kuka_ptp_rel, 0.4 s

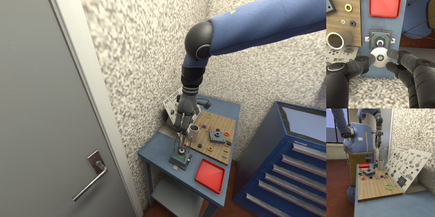R joints 130 23 -108 125 -66 29 34, 558 -3 246, -1 0 -100, -94 35 1, 21, tips 0 -22 176, 15 22 178, -15 22 178. Torso joints 634. Base. Camera 143 14 619, 81 17 -56, 20 -98 0

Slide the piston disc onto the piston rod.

PTP_REL {A1 -3.22, A2 -0.90, A3 -2.13, A4 1.10, A5 1.73, A6 -4.85, A7 1.12}
GRIP(6.7)
